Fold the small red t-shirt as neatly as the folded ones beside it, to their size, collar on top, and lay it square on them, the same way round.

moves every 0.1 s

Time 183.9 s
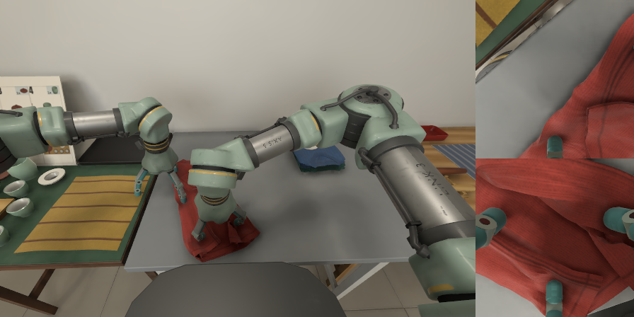C542 R489615318493598520539521410094t500445647i548527647m452527646e559542325 L447616346491600496510505599142t500580647i569460647m431460647e398545305

Lm504502502
hold
Rm500502500
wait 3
Rm499502501 Lm503502501
hold
hold
R501502499
L501502499500501502500m503503501
R502501498500501499500i500500499 L503501499500502501500
R503501497500502499500 L504501499
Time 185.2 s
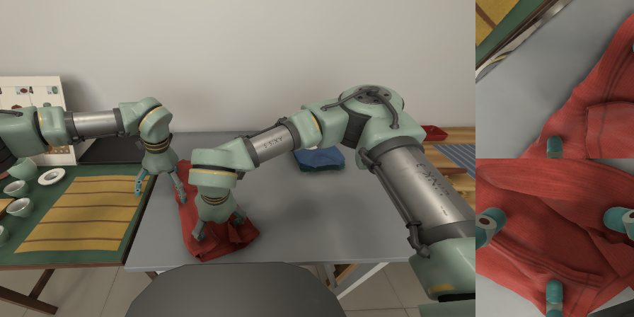C542 R489615318493598519539521410094t500445647i548527647m453527647e559543325 L447616346491600496510505599142t500580647i569460647m431460647e399545305

R503501496500503499500m499503500 L506501499500503501500
R504501495501503499500i500501500 L507501499500503501500
R504501494501503499500 L508501499500504502500m502502501
R505501493501503500500m499504500 L508501499500504502500
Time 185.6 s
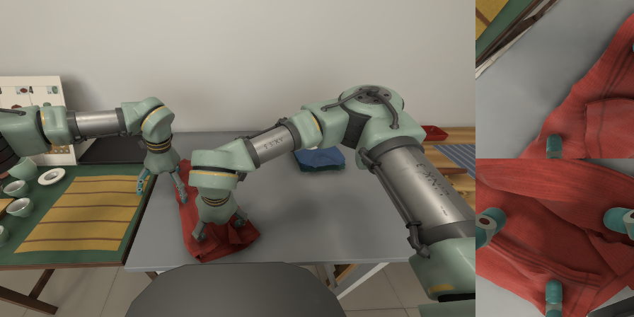C542 R490615317493598519536521409094t500445647i548528646m452526647e559543324 L449616346491600496513505599141t500580647i569460647m433461647e400545305

R505501493501504500500 L508501499500504502500m500501501
R505501494500504500500 L508501499500504501500m499501500
R505501494500504499500i500500501 L509501499500504501500m498501500
R505501493500504499500m500504501 L509501499500504501500m498501500
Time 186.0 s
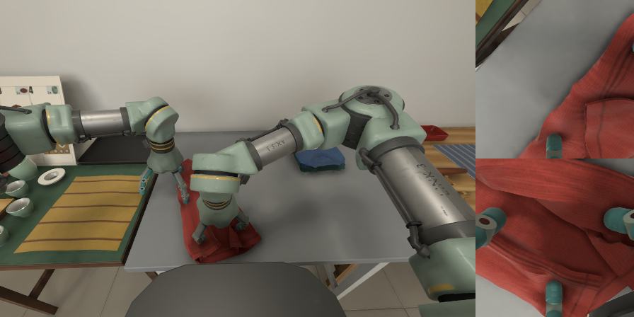C542 R491615315494598520533521408095t500445647i548528646m451527646e560543324 L451616346491599496517505598141t500579647i569460647m433461647e401545306

R505501493500504499500 L510501499500504501500
R505501492501504499500 L510501498500505501500m498500500
R505501492501505499500 L511501498501505501500
R506501492501505499500m501504500 L511500498501505501500t500500499
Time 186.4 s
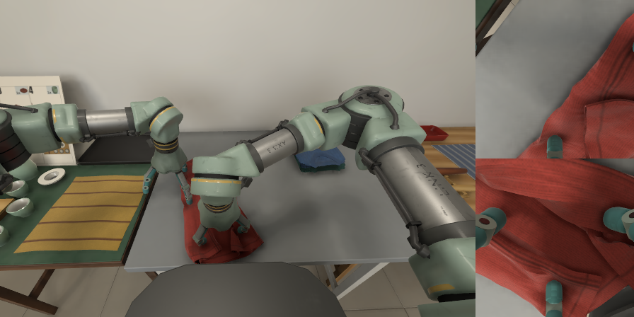C542 R492615314495598520529521406095t500445647i548527647m451527647e559543324 L453616346490599497521505598142t500579647i569460647m431460647e403544308

R506501492500505499500 L511500498500505501500m499501500
R506502492500505499500 L511501498500505501500
R506501492500505499500m501504500 L512501498500505501500
R506501492500505499500 L512500498501505501500t500500501
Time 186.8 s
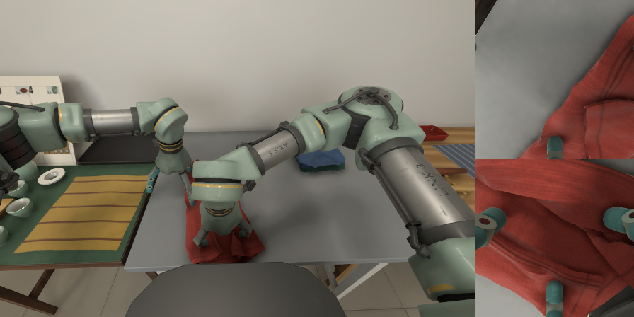C542 R493615312496598520523521405095t500445647i548527647m452528647e559543324 L456616346490599497526505596142t500580646i569460647m430460647e405544309

R506501492500504499500 L512500498501505501500m500501500
R506501492501504499500 L512500498501505501500t500500501
R506501492501504499500m501503500 L512501498500505501500
R506501492501505499500 L512501498500505501500
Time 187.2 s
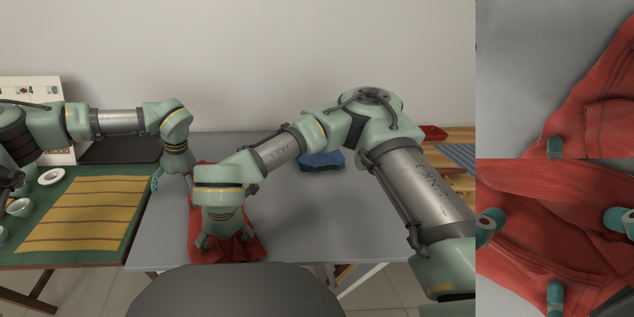C542 R494615310497598521519521404095t500445647i548527647m452528647e559543324 L459616346490599498531505595142t500580647i569460647m431460647e407544310

R506502492500505499500 L511501498500505501500
R505501492500505499500 L511501497500505501500
R505501492500504499500i500501499 L511500497500505501500m500501500
R505501492500504499500m501502500 L511500497500505500500
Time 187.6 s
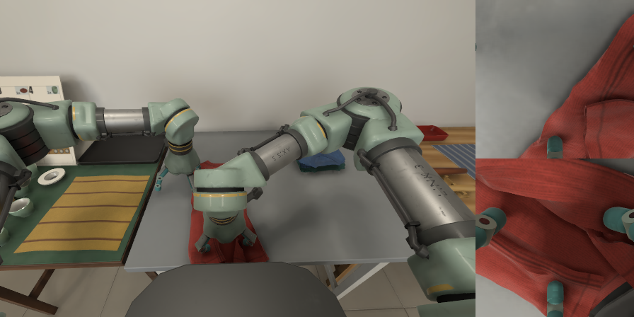C542 R496615308498598521514521403095t500445647i548527647m452528646e559544325 L462616346490599498536505593142t500580647i569460647m431460647e410544311

R505502492500504499500 L511501497501504500500t500499500
R505501492500504499500 L511501497501504500500
R505501493500504499500m501502501 L510501497501504501500
R505501493i500500501 L510500497500504501500
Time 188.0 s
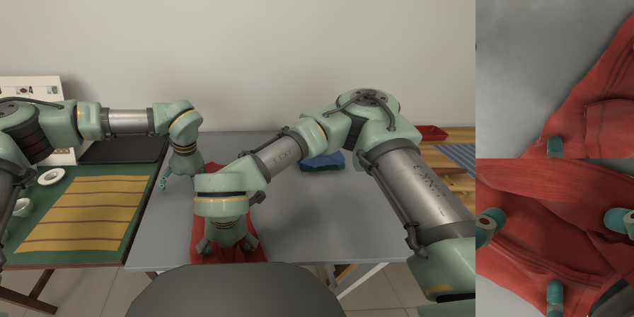C542 R497615306499598520510520403094t500445647i548528646m452528646e559544325 L465616345490600499540505592142t500580647i569460647m431460646e411544312

R505501494501503499500 L509500498500504501500
R505501494501503499500 L509501498500503501500
R505501494501503499500 L508501498500503501500
R504501495500503499500 L507501497501503501500
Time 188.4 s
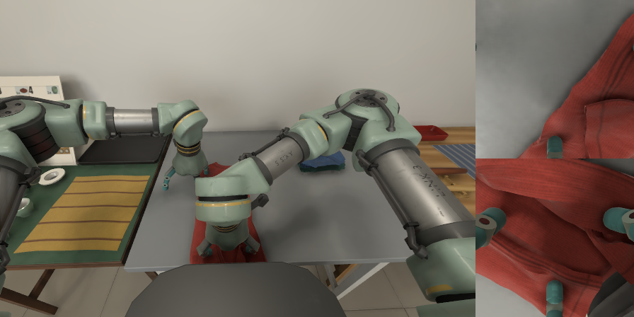C542 R498615304499598521507521402094t500445647i548528647m452528647e558544325 L468616345490599499543505590142t500580646i569460647m431460646e413544313

R504501495 L506500497m500501500
L505500498
hold
hold
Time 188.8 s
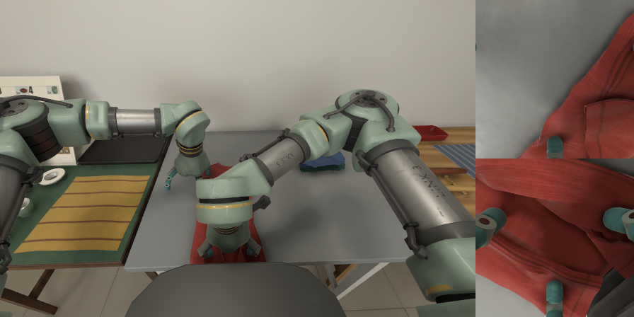C542 R498615303500598520505520402094t500445647i548527647m452528647e558545325 L469616345489599500545505589142t500580646i569460647m431460646e414543313

hold
hold
Ri501500499
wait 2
R501496499i499500500m501501500 L501496499t500498501i498501500m502501501
R501492499 L501491499t500494502i493504503m509505503
R501487499t500503500i494497501m505497500 L501486499t500484504i480511505m521512505
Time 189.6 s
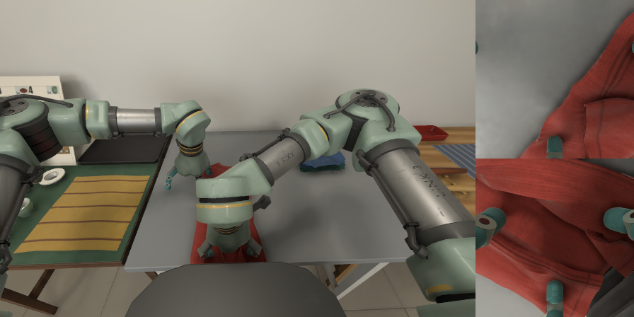C542 R499614303500598520505520402094t500445647i548527646m453528647e558544324 L469615345489599500545505589139t500578647i567461647m433461647e414543313

R501484499t500502500i499499501m501499500 L501483499500501500500t500474504i467519504m534520504
R501482498t500503500i494497500m505496500 L501482499t500468501i459524499m541524498
R501482498t500501500i501500500m499500500 L501482498t500474498i467519495m533519494
R500482499t500502500i495497500m504497500 L501482499t500479495i474515489m527515488
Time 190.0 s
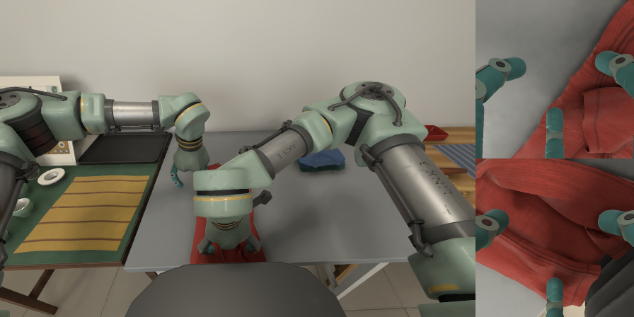C542 R499610303501598521505521402086t500448647i543525647m456525647e558540324 L469610344489599500545505589055t500545650i527484650m474485648e414540312

R500485499t500500499i502501500m499501500 L501484499t500513496i523487497m476486498
Rm499501500 Lt500527498i537479500m462478501
Rt500499500 L500494499t500531499i541477502m458476503
Lt500518499
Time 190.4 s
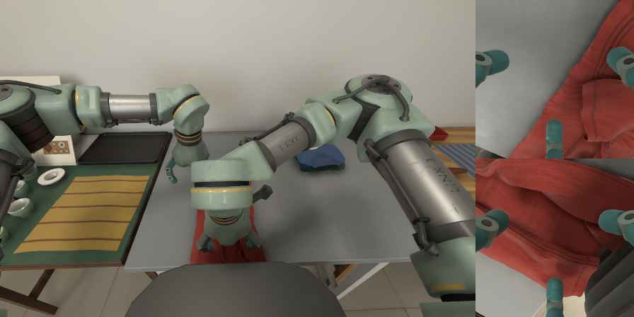C542 R499606303501598521505521402088t500448646i545526647m455526647e559538324 L469607344489599500545505589104t500563647i551470648m449470648e414537312

Lt500508500
Lt500503500 B498500500
L501499499 B490501500
B476502501
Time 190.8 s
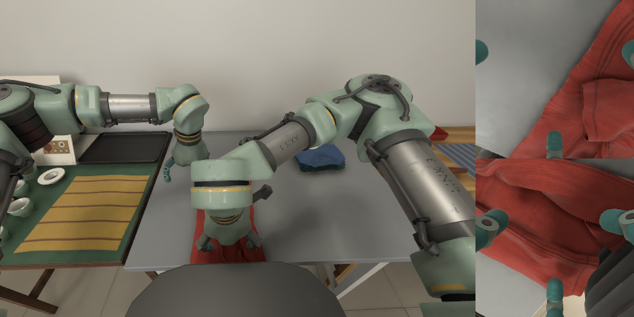C542 R499606303501598520505520402088t500447647i545526647m455526647e559538322 L469607344489599499545505589125t500571647i561465647m439465647e414537311

B461503501
B448504501
B439504501
B435505502
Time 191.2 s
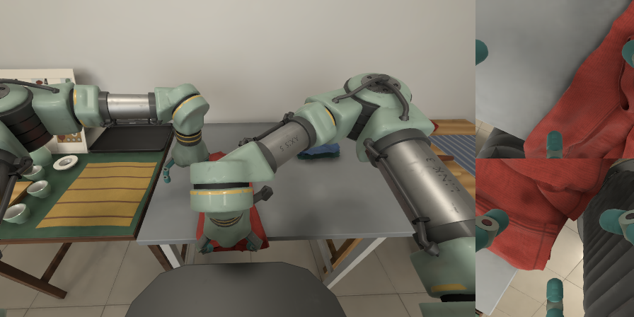C542 R495606301501598521504521402088t500447647i545526647m455526647e554537321 L466606342489599500546505589125t500571647i561465647m439465647e410536311

B436504502
B442504501
B451504501
B464503501
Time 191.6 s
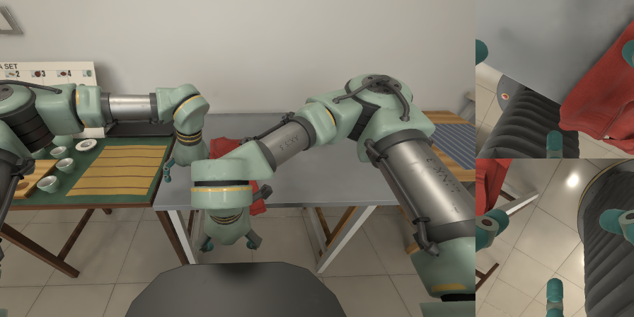C542 R496608302501598521505521402088t500447647i545526647m455526647e556540323 L467608344489599500546505589125t500571647i561465647m439465647e412539313

B478502501
hold
hold
hold
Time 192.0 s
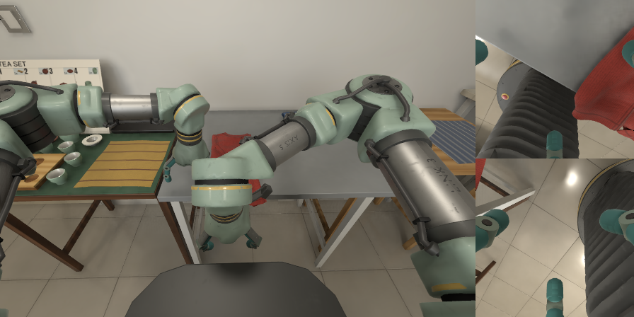C542 R494607305501598521504520402088t500447647i545526647m455526647e555539324 L465608347489599500547505588125t500571647i561465647m439465647e410538315

hold
hold
hold
hold
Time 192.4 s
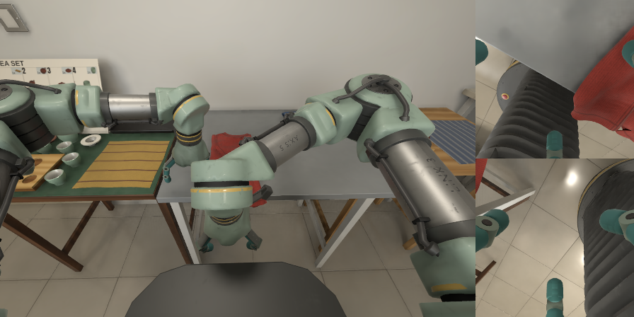C542 R496607303501598521504521402088t500447647i545526647m455526647e557539323 L468607345489599500546505589125t500571647i561465647m439465647e412538313

hold
hold
hold
hold
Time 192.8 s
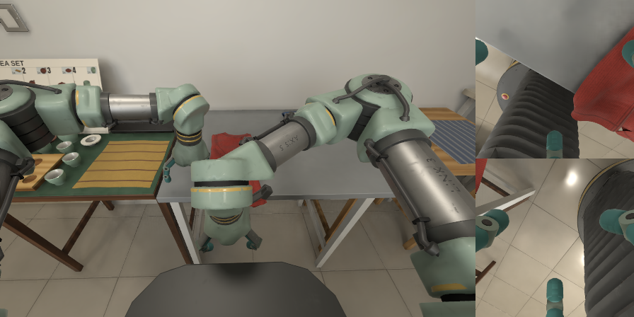C542 R496607303501598520504520402088t500447647i545526647m455526647e557539323 L468608345489599500546505589125t500571647i561465647m439465647e412538313

hold
R500499500 L500498500 B499500500
R500499503 L500499503 B497500500
R500499506 L500499506 B494500500
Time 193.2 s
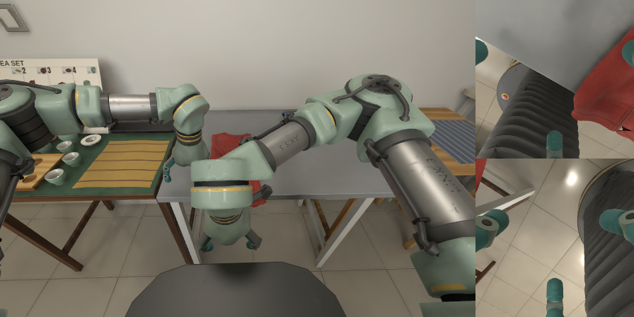C542 R496607303501598520504520402088t500447647i545526647m455526647e557539323 L467608345489599500546505589125t500571647i561465647m439465647e412538313

R501498509 L501498508 B491500500
R501498511 L501498511 B489500500
R501498514 L501498514 B487500500
R500499517 L500499517 B485500500
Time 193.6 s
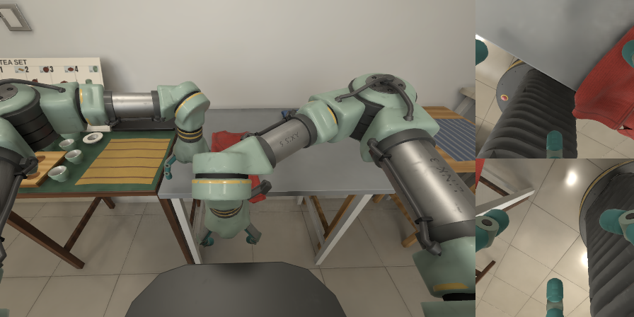C542 R494607306501598520504520402088t500447647i545526647m455526647e556538322 L465607348489599500547505588125t500571647i561465647m439465647e411538313

R500499519 L499499519 B484500500
R500499520 L499499520 B484500500
R500499520 L500498520 B484500500
R500499521 L500499521 B483500500
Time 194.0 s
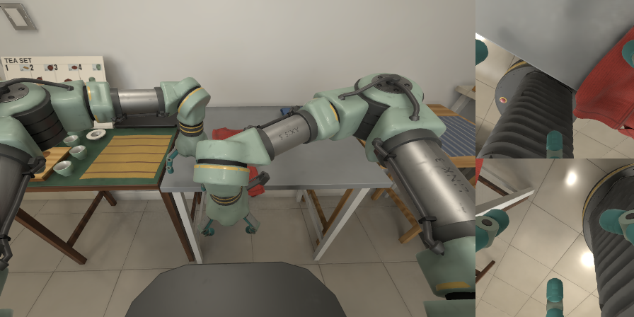C542 R499606315501598520504520402088t500447647i545526647m455526647e564537324 L470607356489599500546505589125t500571647i561465647m439465647e420537316

R500499520 L500499520 B484500500
R500499519 L500499518 B485500500
R500499517 L500498516 B487500500
R500499515 L500499515 B489500500
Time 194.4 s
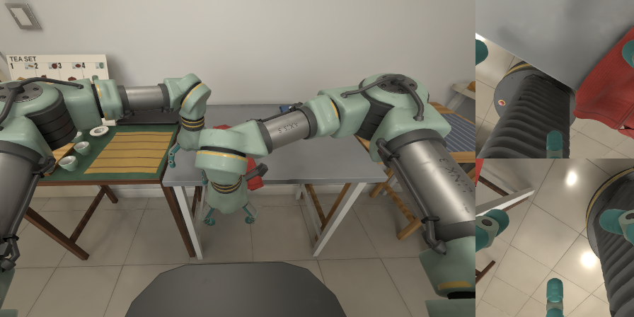C542 R493607320501598520504520402088t500447647i545526647m455526647e560538323 L465607362489599500546505588125t500571647i561465647m439465647e418538317

R500499512 L500499512 B491500500
R500499509 L500499509 B493500500
R500499506 L500499505
hold
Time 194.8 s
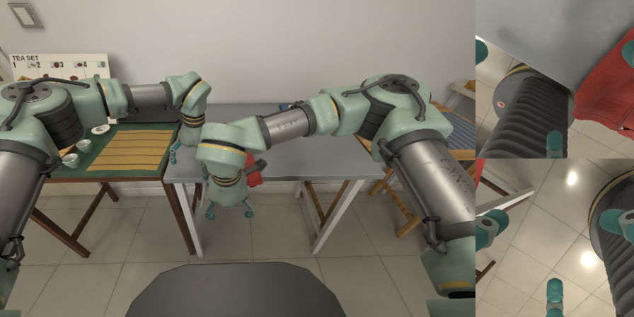C542 R494610325501598521505520402088t500447647i545526647m455526647e561542325 L465611367489599500546505589125t500571647i561465647m439465647e420543319

hold
hold
hold
hold
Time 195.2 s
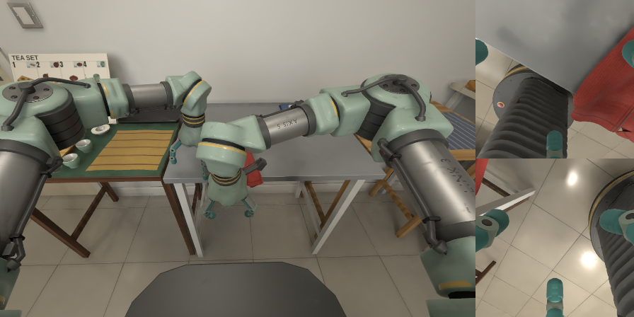C542 R494611326501598520505520402088t500447647i545526647m455526647e561542325 L465611367489599500546505589125t500571647i561465647m439465647e420543319

R507499501502501504500 L499495494502498496500t500497500i498500500m502501500
R513499504504501507500 L497492490504496492500t500494501i497501501m503502501
R519499506505502510500 L495490487505494488500t500489501i490505502m510506502
R520499506506502511500 L495490485505493486500t500499500i500501500m501501500
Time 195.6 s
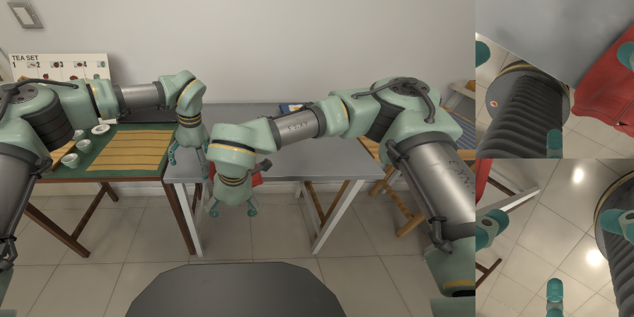C542 R496611327496597523503523403088t500447647i545526647m455526647e567543325 L464610365495600502543500590116t500565647i558466648m442466648e415543317

R520499506506502512500 L496490485505493486500t500496500i492505501m508505501
R520499506506502512500 L496491484506493486500t500503499i502499498m499499498
R520500506506502512500 L496492485506493486500t500499500i496502500m504502500
R520500506506502511500 L496493485506493486500t500491500i489506500m512507500
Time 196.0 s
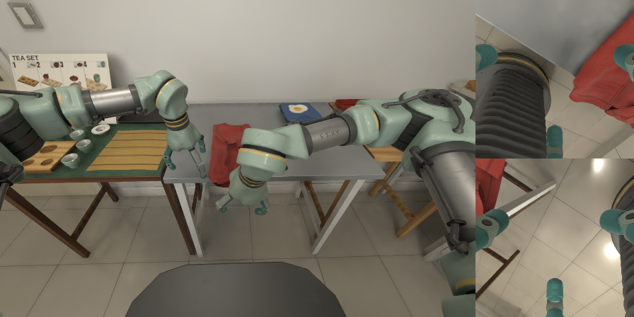C542 R502611329484594529497529404088t500447647i545526647m455526647e580547323 L463607361510599509536488593110t500564647i555469647m446469647e402546312

R519500506506502511500 L497494486505493486500t500500499i501499499m498499499
R518500506506502511500 L498495486506493486500t500501499i502499499m498499499
R517499506506502512500 L498496486506493486500i506496499m493496499
R517500505506502512500 L498496486506493486500t500501500i502499499
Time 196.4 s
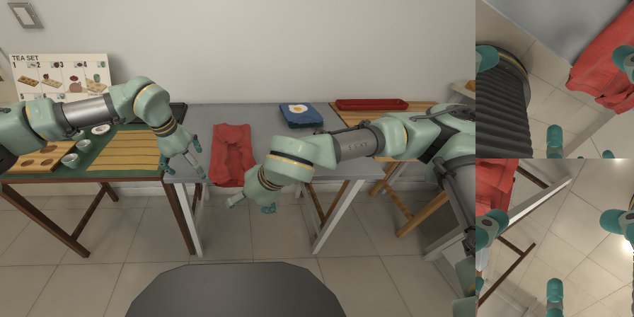C542 R507611332474590535491534407088t500447647i545526647m455526647e592552319 L463606357523596516526478594107t500563646i553469647m447469647e392551306

R516500504506503512500 L498497487505493486500m499499500
R515501504506503512500 L499497487505493486500t500499500m501500500
R514500504506503512500 L500498487506493486500t500499500
R514500504506502512500 L500498487506493486500t500498500i499501500m500501500
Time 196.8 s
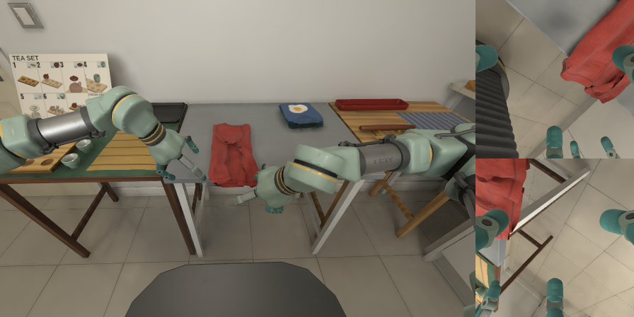C542 R511611334464583542484539409088t500447647i545526647m455526647e602559313 L463605354535590524515469594108t500562646i554469646m447469647e384557300

R513500503506502512500 L501499488506493486500t500495501i494503501m505503501
R512501503506502511500 L501499488506493485500t500498500i498501500m502501500
R511501503506502511500 L502499489506493485500t500497500i494503500m505503500
R510501503506502512500 L502500489506493485500t500500499i501500500m500500499
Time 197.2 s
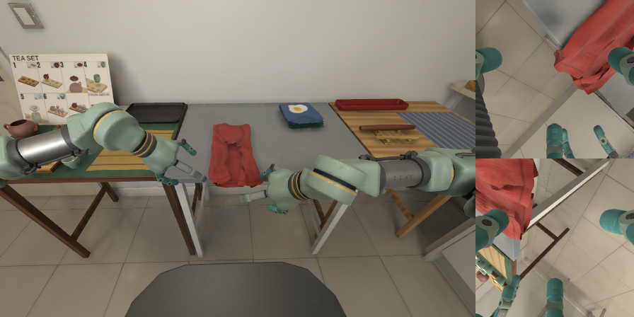C542 R515611335455576548477542412088t500447647i545526647m455526647e611565306 L463605351546582533503462592100t500559647i550471647m450471647e377563293

R510501502506503513500 L503501489505492485500t500498500i496502500m504502500
R510502502505503514500 L503502489505491484500t500499500i501500500m499500500
R509503502505504514500 L504504488504490483500
R508505503504504515500e518532471 L505506488504490483500i499500500m500501500
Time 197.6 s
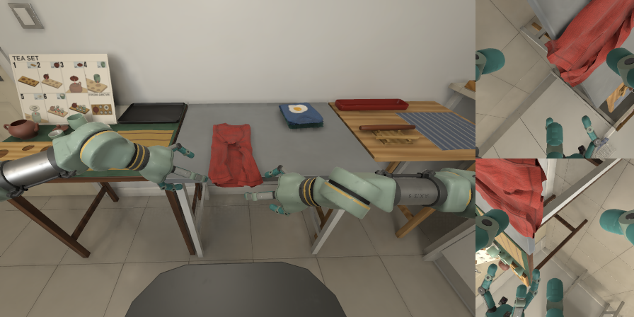C542 R518612337447566553469542415088t500447647i545526647m455526647e619573298 L464606348556572542488458590098t500557646i549472647m451472647e372570287

R506505503505503514500e514548467 L505507488504491484500i500499500m500500499
R506506503504503513500e509561463 L505508489504491485500m501500500
R506506503504503513500e503570458 L505510489504491485500t500497500i497502500m503501500
R507507503504504513500e499569455 L505511490504491484500t500498500i500501500m501500500
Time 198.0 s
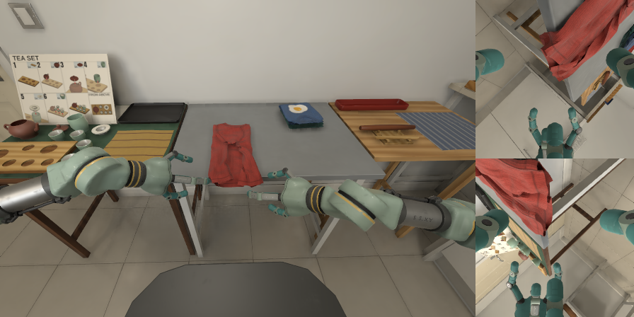C542 R521608338440556558459541418088t500447647i545526647m455526647e624584287 L468603346562560550472457586096t500557646i548471647m451472646e370573281

R507509503504504514500e496564453 L506513489504491483500t500498500i498502500m503502500
R507509503505505514500e494555455 L506513489504491483500t500495500i493504500m508504500
R506510504505505515500e493547457 L507514490505490482500t500499500i498501500m502501500
R506510504505505515500e492540459 L507514491505490482500t500495500i493504500m506504500e507549472
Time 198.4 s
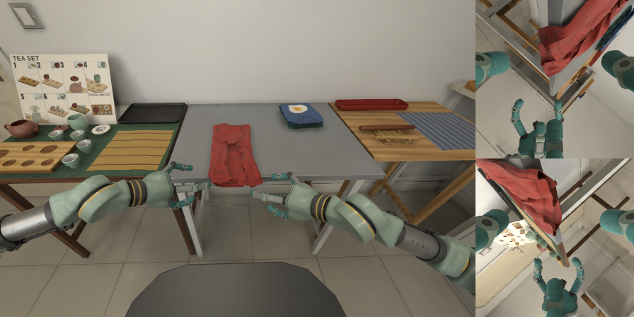C542 R521616339435544562451538422088t500447647i545526647m455526647e621606275 L468612343566546559456460581086t500553646i544475647m457475647e368588273

R504509503505504515500e491536462 L507514492505490482500t500500501i502499500m497499500e512556469
R503509502505504515500e488534464 L506513493504490483500t500500501e520566463
R502508502505504514500e486532467 L505512495504490484500t500501500i503498500m497498500e528571459
R501508502505504512500e484530471 L504511496504491486500e533569457
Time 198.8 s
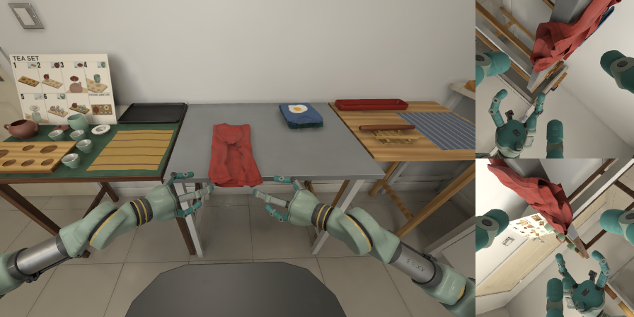C542 R522618341432530566442533425088t500447647i545526647m455526647e618617263 L470615341567531568441466574088t500553647i545474647m455474647e373606263

R500506503505503509500e484525476 L502511498505493489500e532557462
R499506503505502505500e485520483 L502511499506495494500
R498505503506501503500e487516488 L502510501506497497500
R498505504506500501500e488513491 L504509502506499499500
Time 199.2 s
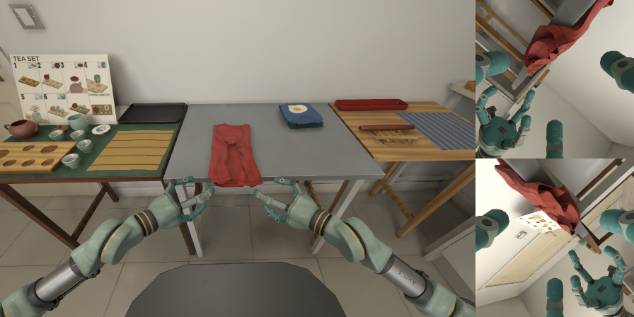C542 R522620342431521570438532429088t500447647i545526647m455526647e614624257 L471619342565521573434468568088t500552647i545474647m455474647e381621253

R497505504506500501500e489513493 L505508502506500500500
R497504505506500500500e489512495 L506508503506500500500
R497505505506500500500e489511496 L507508503506500500500
R497504505506500500500e489510496 L507507504506500500500e517517494
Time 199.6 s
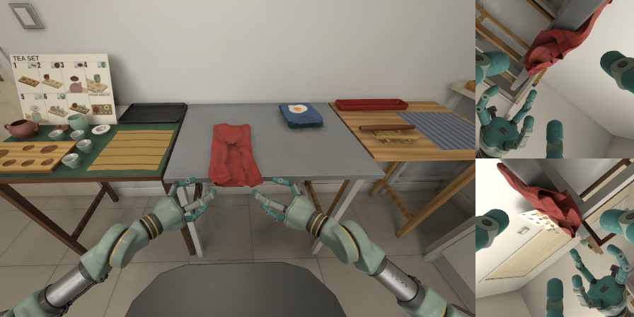C542 R522617344432516571437536431088t500447647i545526647m455526647e612623254 L474617343565516574434464566088t500552647i545474647m455474647e386620252

R497503505505500500500e490508497 L506505504505500500500
L504503502
R499500501
hold
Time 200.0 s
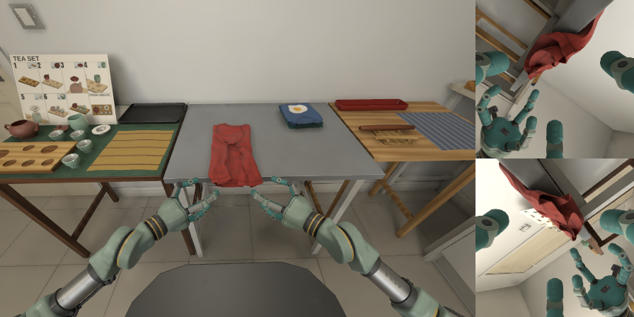C542 R520623345431513571438539432088t500447647i545526647m455526647e608629254 L474623344565513575434461564088t500552647i545474647m455474647e388628249

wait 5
R499498500
hold
hold
hold
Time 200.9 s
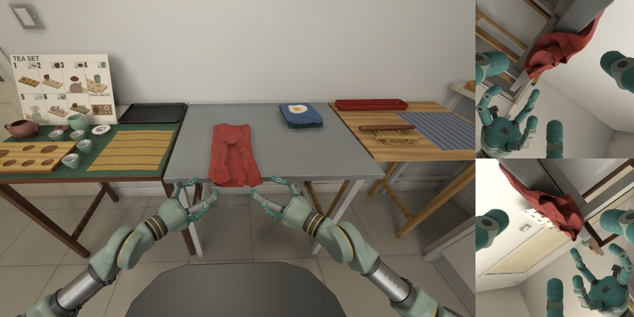C542 R520623345431513571437539432088t500447647i545526647m455526647e608630254 L474623344565513575434461564088t500552647i545474647m455474647e388628249

R500499499
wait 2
R499499500t500499500i501501500m499500500 L500499500t500501500i501500500
R498499502 L501499503
R497499504 L503498505501499500500e508506504
R496499505501501500500 L504498506e511508504
R496499506 L504498506e512509504
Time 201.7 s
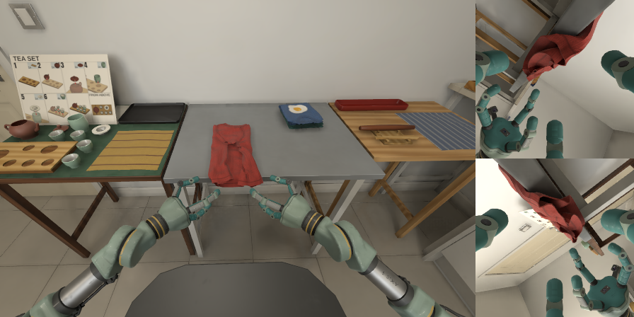C542 R519623347431513571437539433090t500447647i546526647m455526647e607630255 L474623345565513575433461564089t500553647i546474647m455474647e390629250

R496498506m499501500 L504499506500499501500t500501500i501499500m499499500e511507504
R496498506500501500500i501500500e490505505 L503499506e510506505
R496498506e489506504 L504499507e510505506
R496499506 L504499507500499500500e509505506
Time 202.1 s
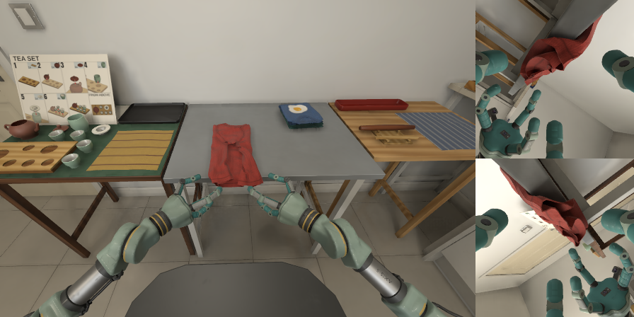C542 R518623349432513572437539433091t500447647i546526647m454527647e604632256 L475623347564513576433460563091t500554647i546473647m454473647e393631251

R496499506500501500500 L504499507m499500500e509505506
R496499506t500499500i501501500m499501500 L504498506i501499500
R496499506 L504498506500499500500
R496499506 L504498506
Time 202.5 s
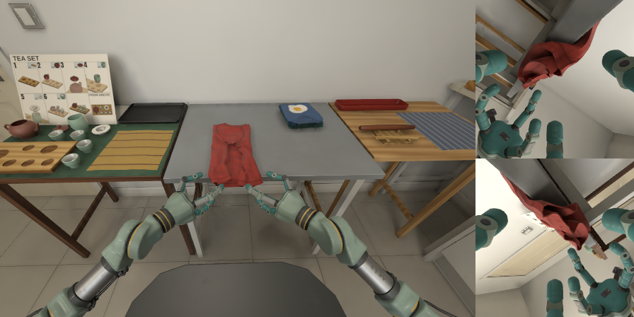C542 R516623351433513573436539434092t500446647i547527647m453527647e602633257 L477623350563513576433461563091t500554647i547473647m454473647e396633253

R496499506500501500500e490505504 L504499506500499500500m499499500
R496498506t500499500i501501500m499500500e488506503 L504499506t500501500i501500500
R496498506500501500500 L504499506500499500500m499499500e511505504
R496499505500501499500 L503499506e512506504
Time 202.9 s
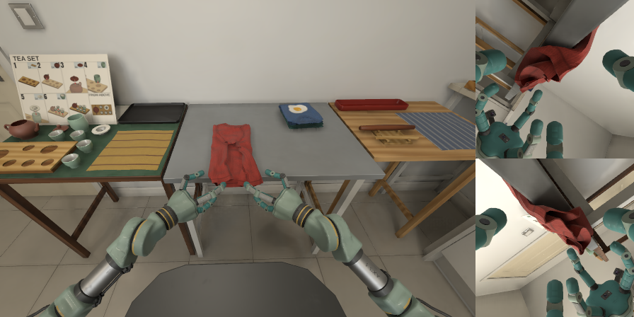C542 R515623353433513573436539434094t500445647i547528647m453527647e599635258 L478623352563513577432461562093t500555647i547473647m453473647e398634254

R496499505 L503499506t500501500
R496499506500501500500t500499500i501500500m499501500 L503499507500499500500t500501500i501499500m499499500
R497499506500501500500e488506503 L503498507501498501500
R497499506 L504498507t500501500
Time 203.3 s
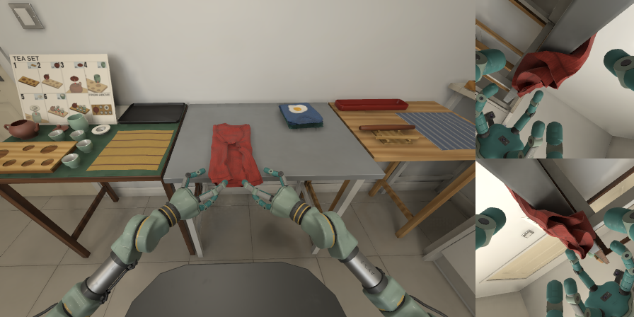C542 R514623355434513574435539435095t500445647i548528647m452528647e596636260 L479623354562513578432460561094t500555647i548472647m452472647e401635255

R497498506500501500500 L504498506m499500500e513506504
R496498506 L504499506500499500500
R496498507500501500500e488505504 L503499506
R496499507e488505504 L503499506
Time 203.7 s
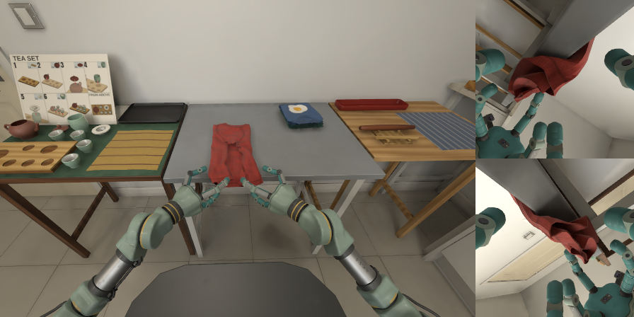C542 R513623357434513574435539435095t500444647i548528647m452528647e593637261 L480623356561513578431460560095t500556647i548472647m452472647e405637256

R497499507 L503498507e509503506
R497499506 L503498507e510503505
R497498506 L504498507e511504505
R496498506 L503498507e510503505
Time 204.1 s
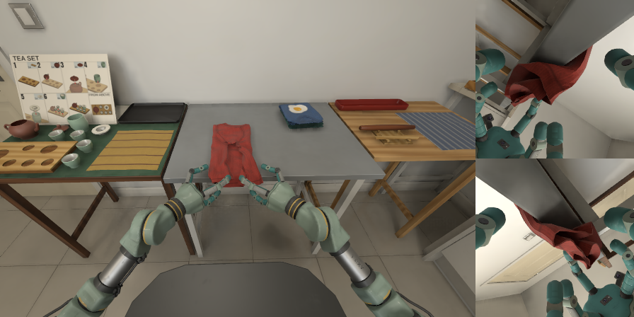C542 R512623359435513575434539436095t500444647i548528647m452528647e590638262 L481623359561513578431460560095t500556647i548472647m452472647e407638258

R496498506 L503499507e510503506
R496498507 L503498506e509502506
R497498507 L503498506
R497498507 L503498506
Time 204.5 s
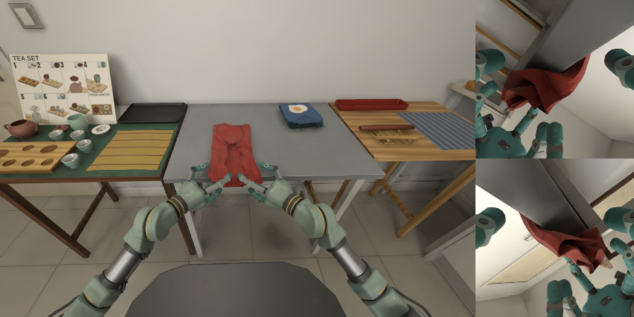C542 R511623362435513575434539436095t500444647i548528647m452528647e589638264 L482623361561513578431460560095t500556647i548472647m452472647e410639259

R497498506 L502498507
R497498505 L502498506
hold
hold
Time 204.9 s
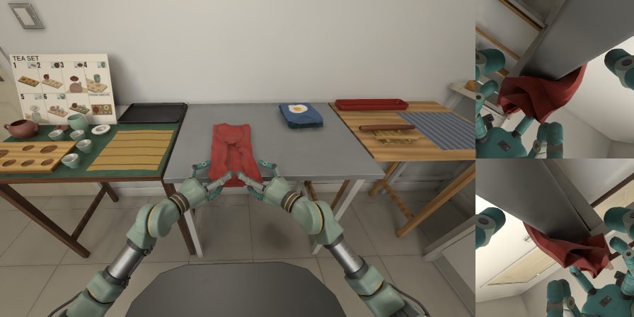C542 R510623364435513575434539436095t500444647i548528647m452528647e588638266 L482623363561513578431460560095t500556647i548472647m452472647e411638261

L501498500
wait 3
R500498499i499500500m501499500 L500498498t500499500i499501500m501500500
R500497499501500499500t500506500i492496500m507496500 Lt500494500i493504500m508504500
R500497498t500503500i497499500m503498500 L500498497t500497500i497502500m503502500
